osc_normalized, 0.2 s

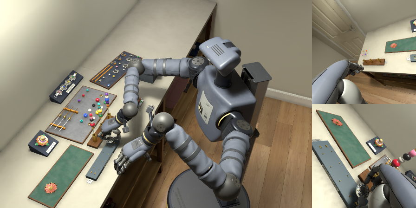R 570 -99 62, 3 -1 -100, 97 -24 3, 20, tips 17 22 107, 17 70 108, 6 45 65, -10 42 57, -22 41 52. L 532 301 374, 0 0 -100, -100 0 0, 96, tips 15 12 123, 21 -106 124, 4 -106 125, -13 -107 122, -28 -104 102. Base. Camera 676 1073 1420, -20 -69 -69, -96 27 1

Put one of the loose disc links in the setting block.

[0.022, 0.016, -0.075, 0.005, -0.002, -0.008, 0.89, 0.000, 0.000, 0.000, 0.000, 0.000, 0.000, 0.000, 0.004, -0.007, 0.000, 0.000, 0.000, 0.000, 0.000, 0.000, 0.000, 0.000, 0.000, 0.000, 0.000, 0.000, -1.00, 0.000, 0.000, 0.000, 0.000, 0.000, 0.000, 0.000, 0.000, 0.000, 0.000, 0.000, 0.000, 0.000, 0.000, 0.000, 0.000, 0.000, 0.000]
